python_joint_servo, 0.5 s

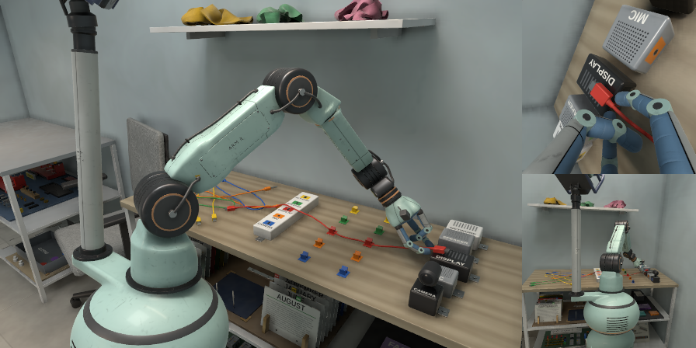R joints 27 42 90 -72 39 -56, 463 -439 59, 0 -73 -68, 1 68 -73, 29, tips 0 28 102, 15 9 146, -18 12 147. Torso joints 228. Base. Camera -478 -604 622, 73 57 -37, 60 -80 -3
arm.servo_j([0.472, 0.741, 1.578, -1.256, 0.687, -0.978])
arm.gripper.move(0.029)
arm.move_thumb(0.000, 0.028, 0.102)
arm.move_index(0.015, 0.009, 0.146)
arm.move_middle(-0.018, 0.012, 0.147)
torso.move(0.228)
base.move(0.000, 0.000, 0.000)

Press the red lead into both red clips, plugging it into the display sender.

arm.servo_j([0.472, 0.742, 1.576, -1.254, 0.687, -0.980])
arm.gripper.move(0.004)
arm.move_index(0.005, 0.003, 0.147)
arm.move_middle(-0.004, 0.002, 0.146)
